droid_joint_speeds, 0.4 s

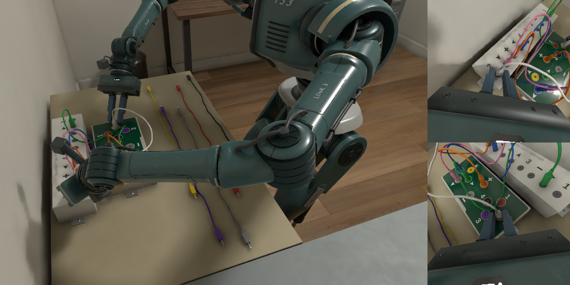R joints 78 52 -100 100 -87 29 -19, 520 -125 54, 35 61 -71, 87 -50 0, 18. L joints 76 38 -89 69 -67 43 -44, 634 142 76, 35 -61 -71, -87 -50 0, 18. Torso joints 368. Base. Camera 540 736 634, -27 -72 -64, -94 35 -1

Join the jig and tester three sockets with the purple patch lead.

[0.23, 0.15, -0.01, 0.23, -0.06, 0.33, 0.15, 0.84, 0.27, 0.23, -0.18, 0.31, -0.05, 0.13, 0.18, 0.84, 0.002, 0.000, 0.000, 0.000]
